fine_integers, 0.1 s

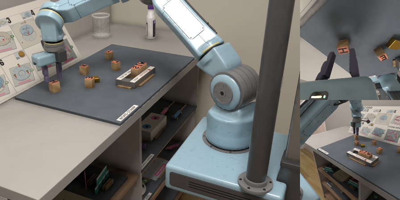R 638 79 64, 0 -1 -100, -31 -95 1, 38. Camera -181 1051 573, 40 -81 -44, -90 -44 0
63832,7931,6396,30963,-4918,-33,3786

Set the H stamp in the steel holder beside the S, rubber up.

63831,7978,4864,31005,-4923,-48,3786
